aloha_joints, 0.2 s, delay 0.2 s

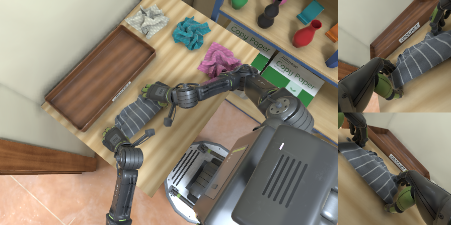R joints 31 32 -47 127 16 -90 48, 434 -104 23, 9 1 -100, 98 16 9, 73, tips 15 3 125, 21 91 126, 4 91 125, -13 91 122, -27 92 108. L joints 37 32 -51 122 21 -91 51, 449 99 20, 3 0 -100, -99 14 -3, 60, tips 15 -9 125, 22 -85 125, 4 -84 125, -12 -85 122, -27 -87 109. Torso joints 381. Base. Camera 227 96 933, 14 -21 -97, -81 -59 1
[0.651, 0.556, -0.896, 2.131, 0.364, -1.591, 0.893, 0.63, 0.015, -0.009, 0.125, 0.022, -0.085, 0.125, 0.004, -0.084, 0.125, -0.012, -0.085, 0.122, -0.027, -0.087, 0.109, 0.536, 0.566, -0.827, 2.222, 0.278, -1.571, 0.844, 0.76, 0.015, 0.003, 0.125, 0.021, 0.091, 0.126, 0.004, 0.091, 0.125, -0.013, 0.091, 0.122, -0.027, 0.092, 0.108, 0.381, 0.000, 0.000, 0.000]

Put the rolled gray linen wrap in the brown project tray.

[0.653, 0.561, -0.906, 2.129, 0.361, -1.582, 0.900, 0.60, 0.015, -0.012, 0.125, 0.021, -0.083, 0.125, 0.004, -0.083, 0.125, -0.012, -0.078, 0.122, -0.027, -0.081, 0.109, 0.529, 0.568, -0.830, 2.218, 0.272, -1.561, 0.845, 0.75, 0.015, 0.004, 0.125, 0.021, 0.090, 0.126, 0.004, 0.091, 0.125, -0.013, 0.085, 0.122, -0.027, 0.087, 0.109, 0.381, 0.000, 0.000, 0.000]
